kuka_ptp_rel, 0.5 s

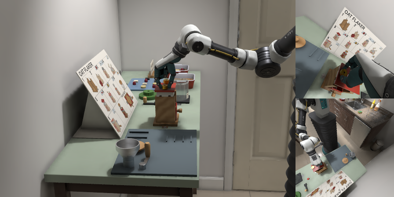R joints 15 42 101 28 -79 26, 496 -464 170, 0 1 -100, 94 -33 0, 8, tips 12 31 124, 15 63 125, 7 45 63, -10 43 56, -22 42 51. Torso joints 444. Base. Camera 728 986 609, -10 -94 -32, -99 12 -4

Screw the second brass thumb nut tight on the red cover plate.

PTP_REL {A1 0.37, A2 -0.60, A3 -0.22, A4 -1.07, A5 -0.36, A6 -0.24}
GRIP(0.0)
SET_thumb({thumb_x 1.3, thumb_y 0.7, thumb_z -0.4})
